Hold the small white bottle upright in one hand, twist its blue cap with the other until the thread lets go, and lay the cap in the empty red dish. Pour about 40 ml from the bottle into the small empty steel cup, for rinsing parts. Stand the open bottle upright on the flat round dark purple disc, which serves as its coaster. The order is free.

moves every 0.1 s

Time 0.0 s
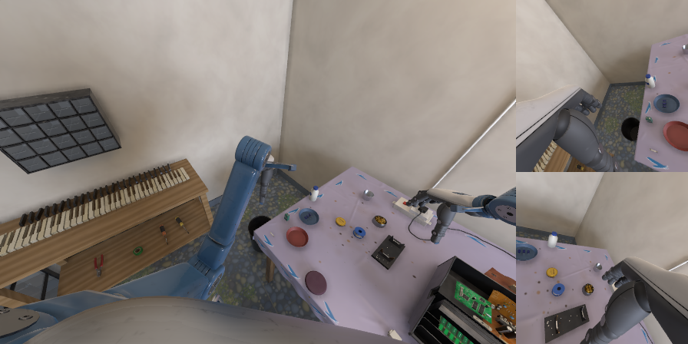C541 R665647345500600499516501599136t521485675i530648677m506649678r482650673l460647646e682553211 L510629378500600500484500401136t521515675i530352677m506351678r482350673l460353646e456656301

R499498498 L499499499
R499498499
Li501500500m501500500r500515502l500503502
Li503500500m502500500r501559491l502531509
Li503500500m503500500r502583458l509576494
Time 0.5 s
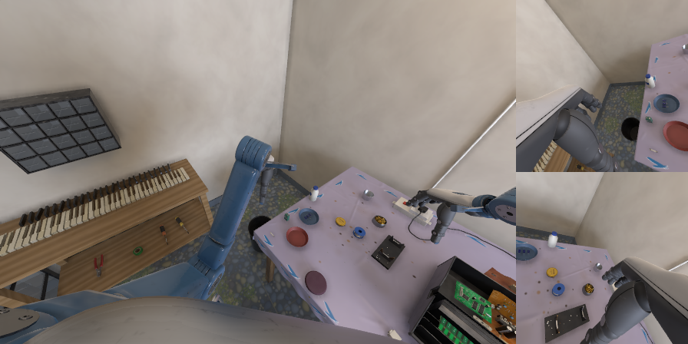C541 R665647345500600499516501599136t521485675i530648677m506649678r482650673l460647646e682554211 L510629378500600500484499401136t521515675i531352677m507351678r482376674l461363651e456656301

Lr503568425l510585454
Lr502529436l506552436
Lr501505468l501513452
Lr501500493l500498483
Lr501500497l501499496
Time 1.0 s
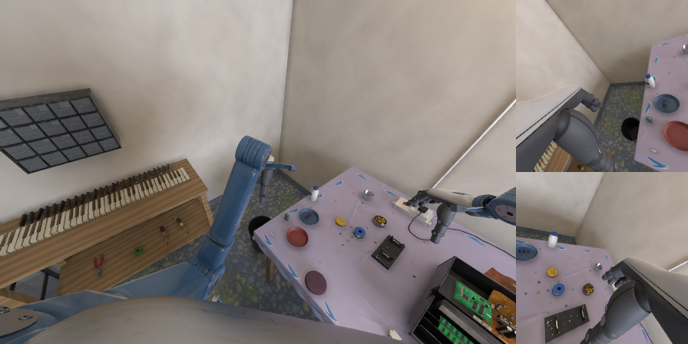C541 R665647345500600499516501599136t521485675i530648677m506649678r482650673l460647646e682554211 L510629378500600500484500401136t521516675i533352677m509351678r486443596l469446589e456656301

Ll501500497
Ri501500500m501500500r500485502l500497502 Ll501500497
Ri503500500m502500500r501441491l502469509
Ri503500500m503500500r502417458l509424494 Ll500499498
Rr503432425l510415454
Rr502471436l506448436
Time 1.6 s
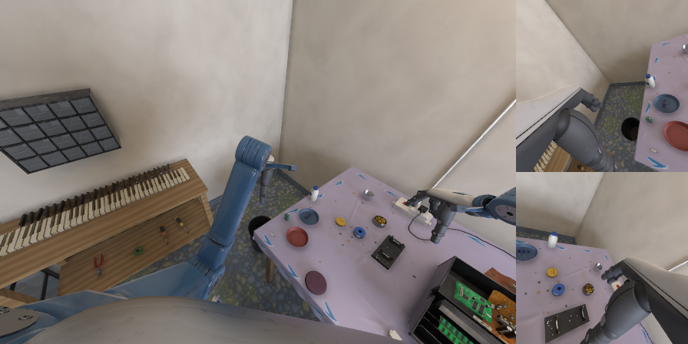C541 R665647345500600499516501599136t521485675i533648677m508649678r484571644l467585649e682554211 L510629378500600500484499401136t521516675i533352677m509351678r486443593l470445585e456656301

Rl501487452
Rl500502483
Ri501498501r501500497l501502492 Li501502501
R498500500501500501500t500504501i501493501m500496500 L501500500500502500500t500496501i501507501m500504500
R496502504501501503500t500507502i500490501m500493500r500500499 L506502501500505500500t500493502i500510501m500507500e494498505
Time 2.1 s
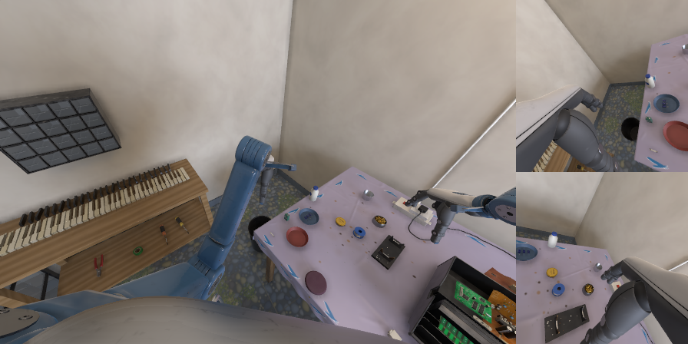C541 R665647345499600499516501599136t521485676i534645678m509648678r486557594l470555586e682554211 L510629378500600499483499401136t521515676i534355678m509352678r486443593l470445585e456656301

R493505509502502505500t500509501i500490500m500490500 L514506504500509500500t500491501i500510500m500510500e484495511
R490508515503503508500t500510501i500491500m500490500 L522510507500514499500t500490500i500509499m500510500e474492518
R488512519505504510500t500510500i500490500m500490500 L527513510500518499500t500490500i500510500m500510500e469488523
R486515522505505512500t500510500i500490500m500490500 L529514510500520499500t500490500i500510500m500510500e467486525
R485515524506505512500t500509500i500491500m500489500 L529513510500520498500t500490500i500510500m500511500e468482525
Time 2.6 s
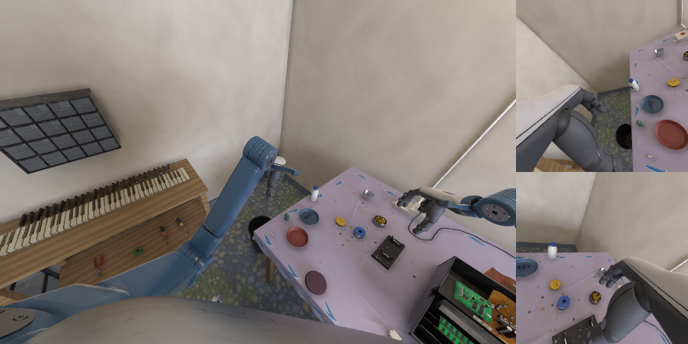C541 R660652354485599505522498598107t522502677i534627678m509632678r486557594l470555585e681572213 L522634382498600500459499409107t522499677i534373678m509368678r486443593l470445585e444651310

R484515525506505513500t500509500i500496500m500495500 L528514509500520497500t500489500i500510500m500511500e469480525
R484515525507505513500t500502500i500498500m500495500 L526514508500521497500t500490500i500510500m500511500e470478525
R484516525507505513500t500502500m500496500 L525514508500521497500t500490500i500511500m500511500e477479523
R484516525506505513500t500502500 L524513508500520497500t500490500i500511500m500510500e490485516
R484517526506505513500 L524513508500520497500t500490500i500505500m500510500
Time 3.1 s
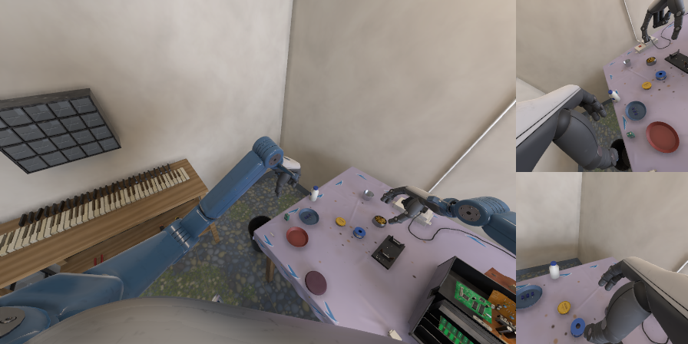C541 R651661368463591517530495595092t522509677i534623678m509623678r486557594l470555585e676594219 L536642387498600500429498429073t522482677i534390678m509386678r486443593l470445585e433640322

R483517526507505514500t500498500 L523513507500520497500t500491500i500504500m500505500
R483517525507506514500t500502500i500498500m500498500r500500499l500500499 L523513507500520498500t500497500m500504500e500485514
R483517525506506513500t500499500i500499500m501500500r500500501l501500500 L521513507501520498500t500497500e498481518
R483518526506506513500r500500501l501500500 L519513507501520498500i500502500m500502500l501500499e503484515
R482518527507506513500t500503500i500498500m500498500r500501499l500500499 L518514506500520498500t500494499i500504499m500504499r499499497l501499497
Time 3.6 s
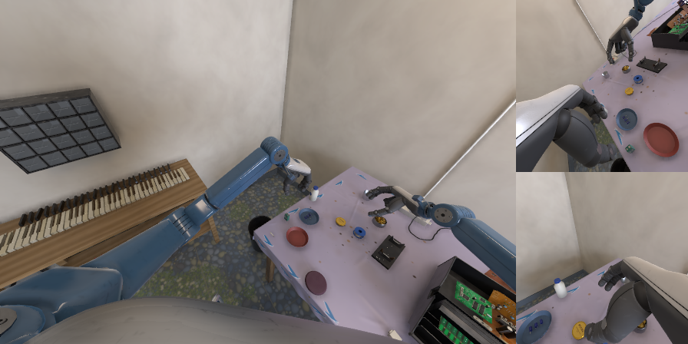C541 R641669383444577529540495592091t522509677i534622678m509622678r486557594l470555585e667614226 L548649391498600500409498459059t522474677i534394678m509393678r486443593l470445585e434633329

R481519526507506513500t500508500i500496500m499496500r500500496l500500496 L519513506500520498500t500499500i500501500m500501500r499500500l501500500
R481519527506506513500t500509500i500496500m499496500r500500496l501500496 L518513506500521498500i500498500m500499500r500500501l500500501
R480520528506506513500t500498500i500503500m500503500r500500502l500500502 L517513505500521498500
R478521529506506513500t500496500i500503500m500503500r500500503l500500503 L516513505500520498500
R476522528506505512500t500495500i500503500m500503500 L514513505501520499500
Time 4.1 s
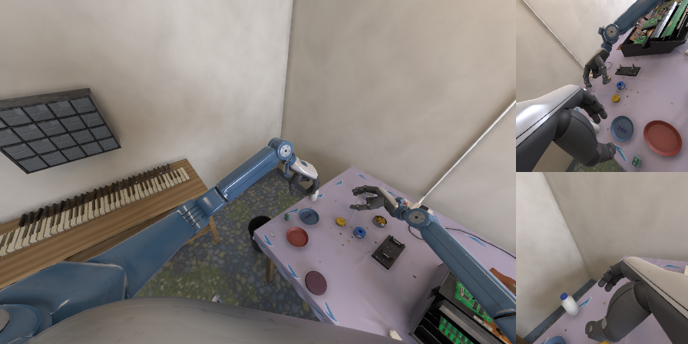C541 R631679398430559542549496587087t522513677i534621678m509621678r486557593l470555584e653633236 L557656394499600499400499495058t521473677i534394678m509394678r486443593l470444585e443628334

R475522528505505511500t500498499r500500501 L513513504501520499500
R474522528505505510500 L513513504500520499500
R474521527504505509500 L512514504500520499500
R473521526503504507500 L511513504501520500500
R475518524503504505500 L510513503501519500500
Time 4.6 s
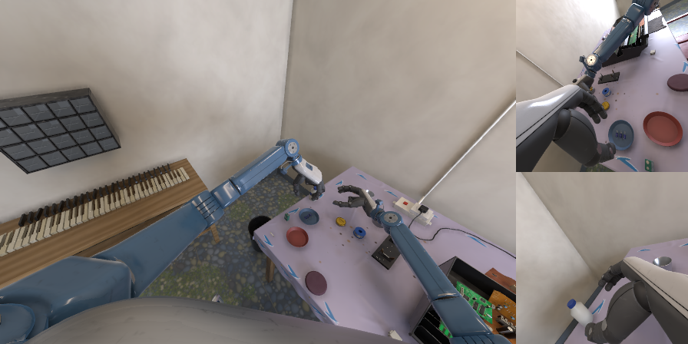C541 R618690413424542550555500584089t521511676i534621678m509622678r486557594l470555584e633648249 L564664397500600500405500531058t521473677i534394678m509394678r486443593l470444585e456620337

R476516520502503504500 L510511502500518500500
R480514515501502502500 L506510502500515500500e529475508
R484509511501502501500 L504506501501511500500e521477508
R490504506 L500502501501506500500e513484505
hold
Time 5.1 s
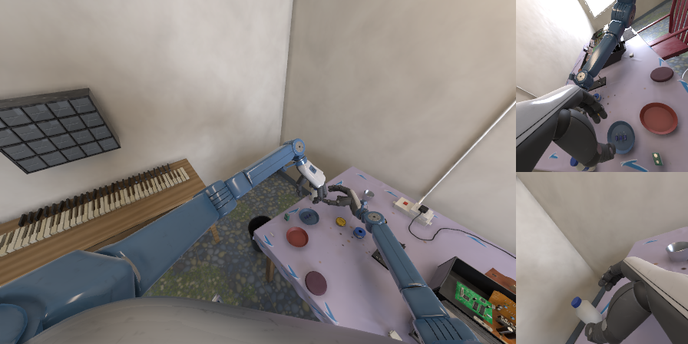C541 R608697420424537553557500582089t521511676i534622678m509622678r486557594l470555584e621653256 L568669398500600500415500553058t521473677i534394678m509394678r486443593l470444585e467611340

hold
hold
hold
L499499499
hold
R499497498 L498498498
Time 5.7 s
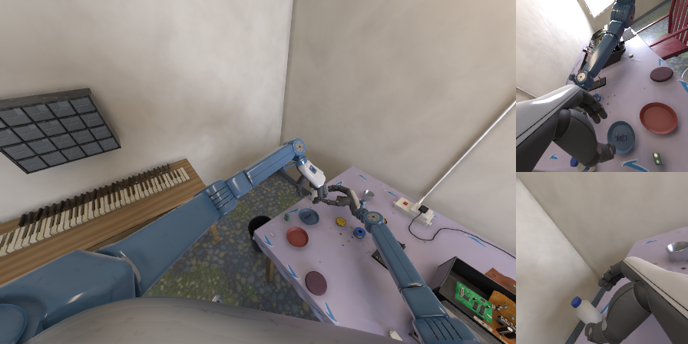C541 R609697421424537553557500582089t521511676i534622678m509622678r486557594l470555584e622653256 L568669398500600500415500553058t521473677i534394678m509394678r486443593l470444585e467611340

hold
hold
hold
R494501502t500503500i500499500m500498500
R488503505t500506500i500496500m500495500
R479507511t500506500
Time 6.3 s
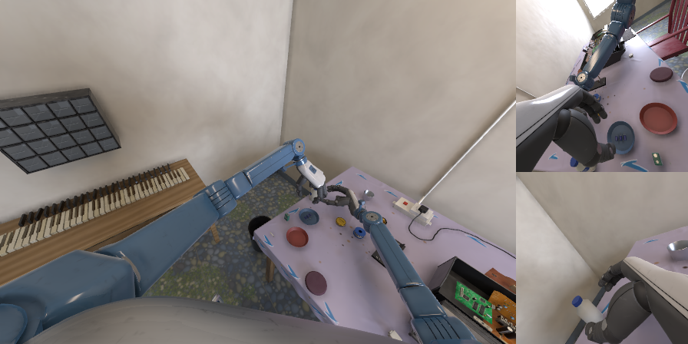C541 R607698422424537553557500582085t522514676i534620678m509619678r486557594l470555584e620653257 L568669398500600500415500553058t521473677i534394678m509394678r486443593l470444585e466611340

R474510515t500505500i500496500m500495500
R470512517t500505500i500495500m500495500
R473511516m500495500
R480507512t500504500i500495500m500495500
R487503508t500504500i500495500m500495500
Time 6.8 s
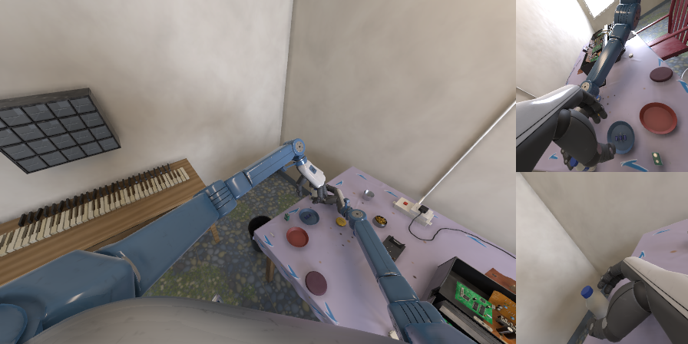C541 R595703429424537553557500582070t522521676i533613678m508611678r486557594l470555584e610655266 L568669398500600500415500553058t521473677i534394678m509394678r486443593l470444585e467611340

R494501502i500495500m500495500
Rt499503500i500494500m500495500
Rt499503500i500494500m501495500
Rt500504500i500494500m501495500
Rt500504500i500494500m500495500
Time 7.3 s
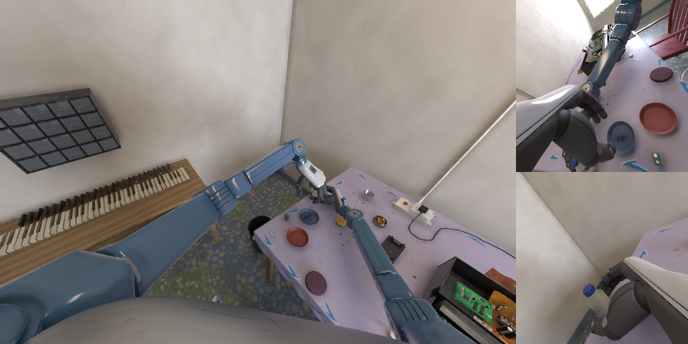C541 R593704430424537553557500582056t521526676i533604678m509603678r486557594l470555584e608655267 L568669398500600500415500553058t521473677i534394678m509394678r486443593l470444585e467611340

Rt500504500i500494500m500495500
R499498499t500504500i500494500m500495500
Rt500504500i500494500m500495500
Rt500504500i500494500m500495500
Rt500499500i500499500m500499500
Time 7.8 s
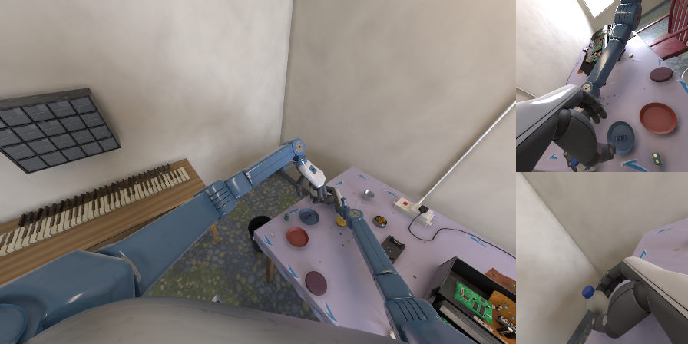C541 R593704430424537553557500582044t521530677i534595679m509596678r486557594l470555584e608655267 L568669398500600500415500553058t521473677i534394678m509394678r486443593l470444585e467611340

Rt501516497i499492497m500493497r500501498l501500499
Rt503533491i498485495m499486494r500500496l501500496
Rt504545485i497479493m499480492r500500496
Rt504543486r500500496l501501496
Ri497478493m499480492r500500496l501501496
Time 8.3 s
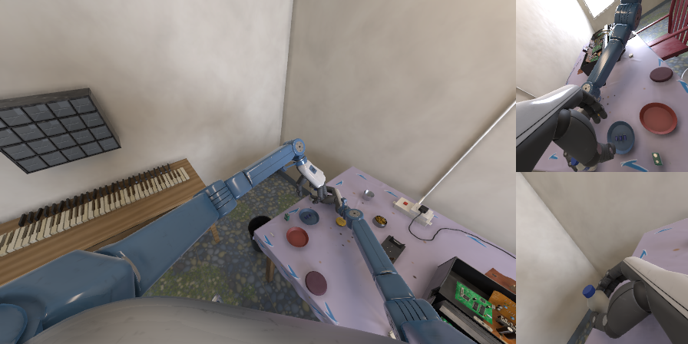C541 R593704430424537553557500582039t522534676i533594678m509594677r486557589l470556580e608655267 L568669398500600500415500553058t521473677i534394678m509394678r486443593l470444585e467611340

Rt504542486r500500496
Rr500501496l500501497
Rr500501496l500501497
R499497499
R498491498r499501497l500501497e506496504
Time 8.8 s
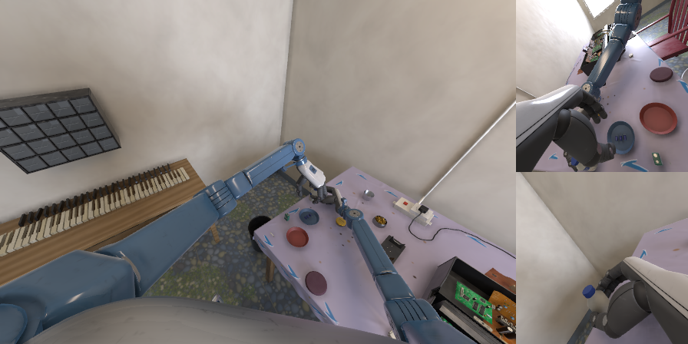C541 R593704430424537553557500582038t522534676i533593678m509594677r487558583l470557575e609655267 L568669398500600500415500553058t521473677i534394678m509394678r486443593l470444585e467611340

R497484496500499500500e513495500
R493476489500497500500r499502498l500501498
R487473481500494500500 L499498498
R480477470500491500500
R474485463500489500500r500502499l500501500
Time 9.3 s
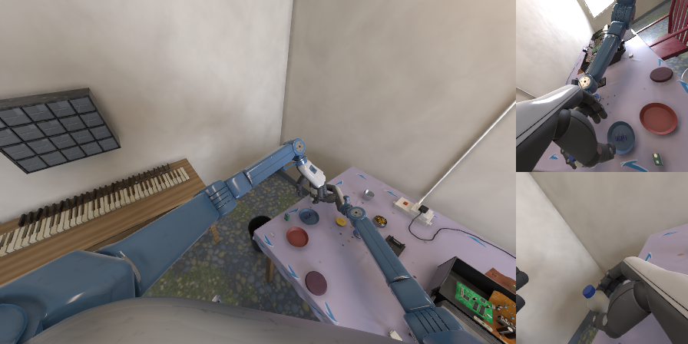C541 R588695423421538548552500585038t522534676i533593678m509594677r486559580l469559572e619653259 L568669398500600500415500553058t521473677i534394678m509394678r486443593l470444585e467611340

R470495458500488500500
R469498457501487500500
R470500458501487501500
R473500462500488501500e500504484
R479500471500490501500e500502491
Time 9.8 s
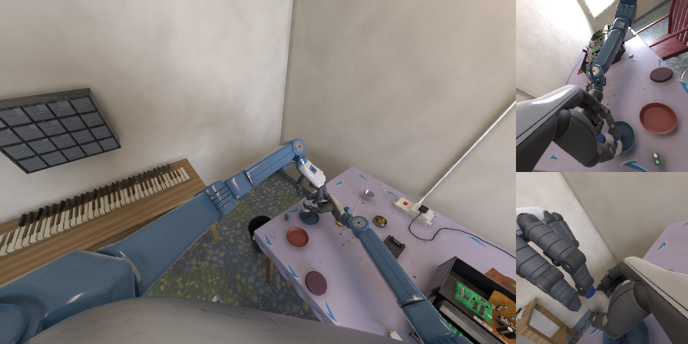C541 R574694402413538532535500594038t522534676i533593678m509594677r486561580l469560572e623655245 L568669398500600500415500553058t521473677i534394678m509394678r486443593l470444585e467611341

R486499481500493501500
R493499491500496501500
R497498496
hold
hold
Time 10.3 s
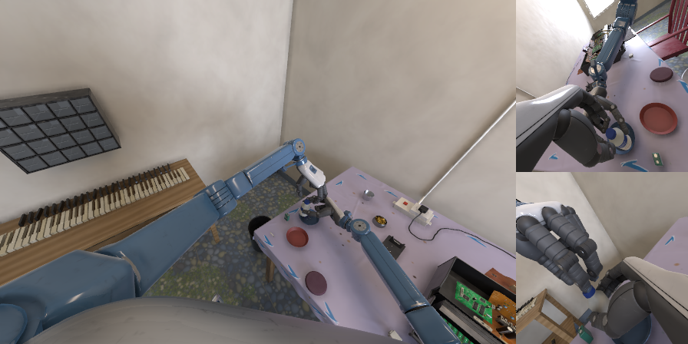C541 R570694397411537527529500596038t522534676i533593678m509594677r486561580l469560572e624656243 L568669398500600500415500553058t521473677i534394678m509394678r486443593l470444585e467611340

L499503499t500498500i500501500m500501500
Rt503543486 L499508500t500494500i500504500m500505500e506493502
L499514500e506491503
L499517501t500495500i500504500m500505500e506491503
L499516499t500496500i500504500m500505500e507494502
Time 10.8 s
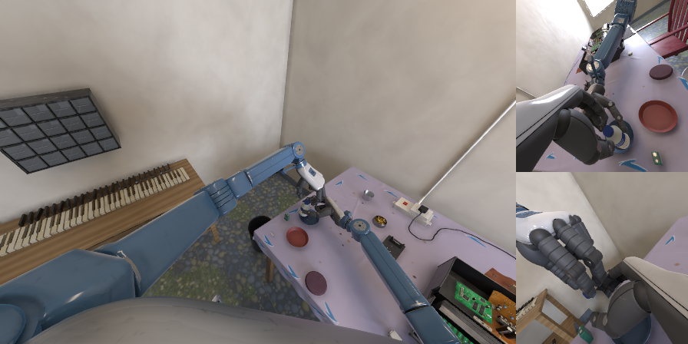C541 R570694397411537526529500596038t521534676i533593678m509594677r486561580l469560572e623656243 L569674398500600500415500553048t522467677i534397678m509398678r486443593l470444585e467610341

L499510499t500496500i500504500e507495501
Lt500496500i500504500m500505500e506495501
Lt500495500i500504500m500504500
Lt499495500i500504500m500505500
Lt499495500i500504500m500505500
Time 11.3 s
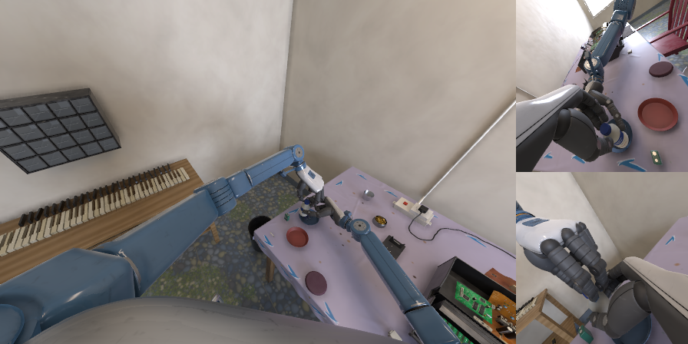C541 R570694397411537526529500596038t521534676i533593678m509594677r486561580l469560572e623656243 L569678398500600500415500553033t522460677i534404678m509406678r486443593l470444585e467609342

Lt500495500i500504500m500505500
Lt500495500i500504500m500505500
L498499499t500495500i500504500m500505500
Lt500495500i500504500m500505500
Lt500499500i500504500m500501500
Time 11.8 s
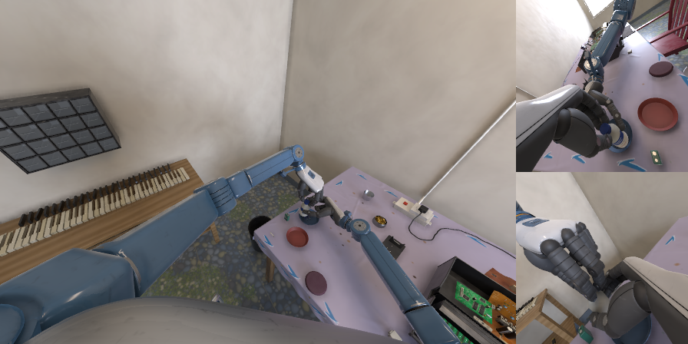C541 R570694397411537526529500596038t521534676i533593678m509594677r486561580l469560572e623656243 L569678398500600500415500553021t521454677i534410678m509413678r486443593l470444585e467609342

Lt500497498i500501499m500501499
Lt500492497i499502499m500502498r500500497l500500497
Lt501491497m500503498r500500496l501500496
Lt501494498m500503499r500500496l501499496
Lt501494499i500503499r500500496l501499496
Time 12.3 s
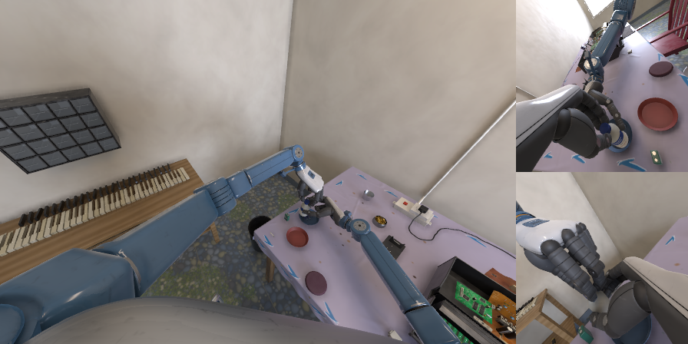C541 R570694397411537526529500596038t521534676i533593678m509594677r486561580l469560572e624656243 L569678399500600500415500553019t521452676i533410678m509413677r486443590l470444581e467609342

Li500504499r500500496
Lr500499496l501499497
Lr500499496l500499497
Lt500493498r499499496l500499497
L499498498m500504499r499499496l500499497
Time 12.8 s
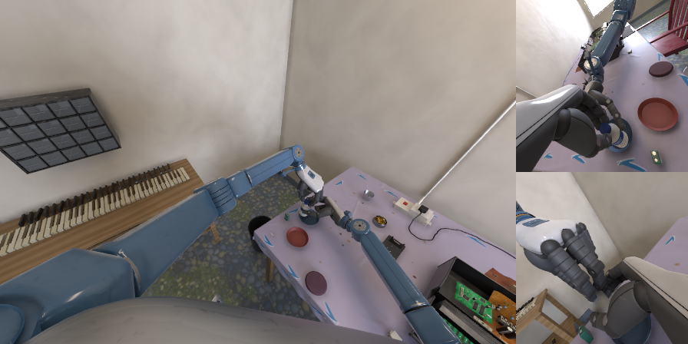C541 R570694397411537526529500596038t521534676i533593678m509594677r486561580l469560572e623656243 L569678398500600500415500553019t521452676i534410678m509413677r486442583l470442576e467609342

Ll500499497
L498498498i499504499r500498498
hold
Lt501492498r500498499l500499499
Lr499498499
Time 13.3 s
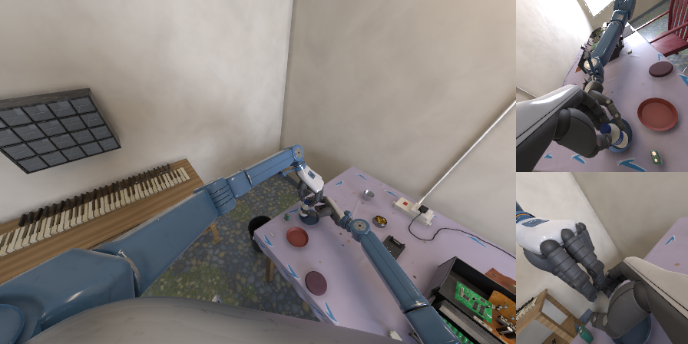C541 R570694397411537526529500596038t521534676i533593677m509594677r486561580l469560572e623656243 L569678398500600500415500553019t521452676i534410678m509414678r486440580l469441573e467609342

L500498498t502483495i499508498m500508497r499499501l501500501
L501498497t503472490i498514496m499514494l501501502
L501498497t504465486i497518494m499517492l501501501e507494502
Lt504465485r500500499l500500499
Rt506543485i498480494m499481493 L499497499500493500500t504464486i497518494e495498503
